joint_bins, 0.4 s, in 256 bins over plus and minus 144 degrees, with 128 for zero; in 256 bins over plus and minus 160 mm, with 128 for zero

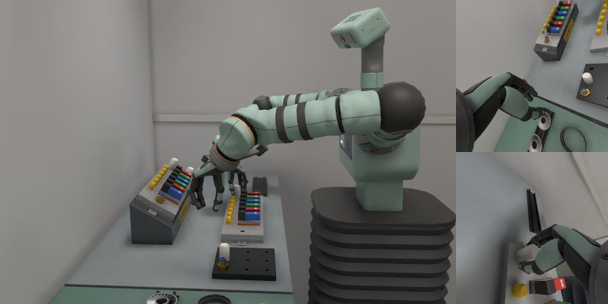R joints 80 46 -90 93 140 -133 -122, 419 -218 52, -1 1 -100, -57 -82 0, 32, tips 12 17 105, 18 62 105, 3 61 105. L joints 90 105 -93 108 128 -49 -5, 451 399 218, 0 0 -100, -86 51 0, 25, tips 13 -21 105, 18 -58 105, 3 -58 105. Torso joints 310. Base. Camera 344 1320 549, 7 -97 -22, -100 -7 0

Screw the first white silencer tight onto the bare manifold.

121 131 134 143 108 120 107 82 129 132 128 128 125 128 129 125 128 128 128 128 128 128 128 128 79 128 128 128 128 128 128 128 128 128 128 128 128 128
